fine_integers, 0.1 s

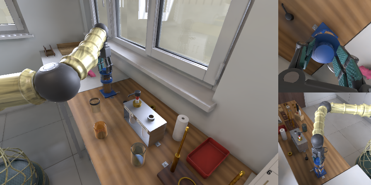R 822 -316 195, 1 -1 -100, -15 99 -1, 55. Camera 298 -979 572, 67 48 -56, 61 -79 4
82159,-31646,19457,-2297,31283,-140,5529

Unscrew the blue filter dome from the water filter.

82207,-31543,19607,-1072,31355,-133,6646
